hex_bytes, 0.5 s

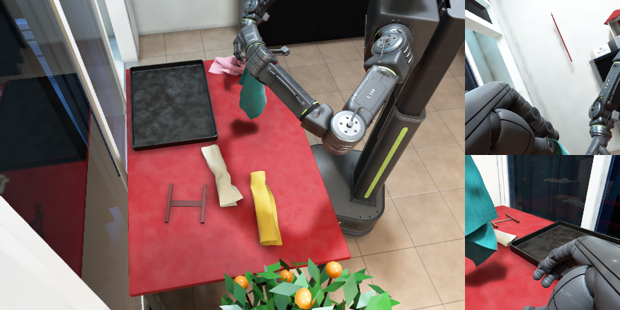R 65 1004 1226, 25 77 -59, -85 -12 -52, 30, tips 13 18 105, 20 61 106, 6 61 106, -8 33 56, -17 33 50. L 74 755 1014, 9 72 69, 40 61 -69, 0, tips 11 -31 106, 19 -38 104, 7 -40 106, -9 -36 47, -18 -35 43. Base. Camera 1161, 1 81 59, 100 -1 0

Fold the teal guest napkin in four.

9279E18C38C48B66AB9FA80080080080080080080080080080080080080080080083D84D8417518F0A2DFFF800800800800800800800800800800800800800800800800800800
